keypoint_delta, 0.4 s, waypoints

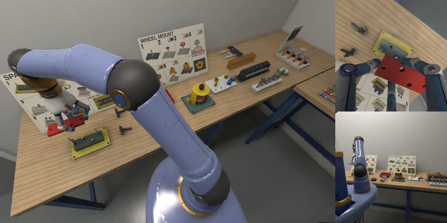R -359 485 308, 1 100 -6, -89 -2 -45, 53, tips 0 -33 146, 30 18 146, -30 19 146. Base. Head -14 54. Camera 666, 0 81 59, 100 0 0

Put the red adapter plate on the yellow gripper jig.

R518563502487499494513500507t500506498i480494493m519494493 B500500500
